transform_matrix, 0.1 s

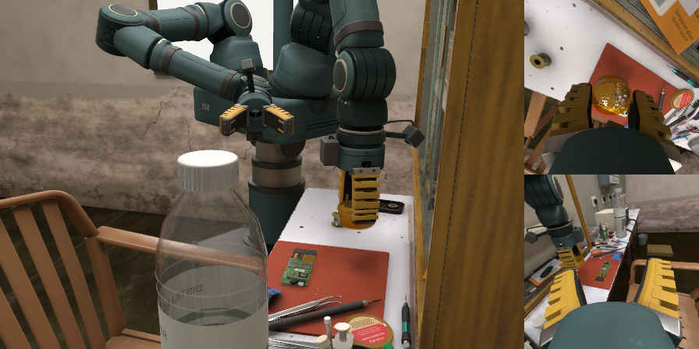R 361 324 179, 58 80 -14, 81 -58 2, 76. L 350 548 93, 0 1 -100, 56 83 0, 50. Camera 887 977 365, -60 -73 -31, -77 64 -1
right matrix: 0.064 0.811 0.582 0.361 0.130 -0.584 0.801 0.324 0.989 0.025 -0.143 0.179; gripper: 0.076
left matrix: -0.826 0.564 0.000 0.350 0.564 0.826 0.005 0.548 0.003 0.004 -1.000 0.093; gripper: 0.050

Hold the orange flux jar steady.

right matrix: 0.042 0.816 0.576 0.360 0.080 -0.577 0.813 0.374 0.996 0.012 -0.089 0.162; gripper: 0.075
left matrix: -0.721 0.693 0.000 0.363 0.693 0.721 0.004 0.545 0.003 0.003 -1.000 0.113; gripper: 0.040
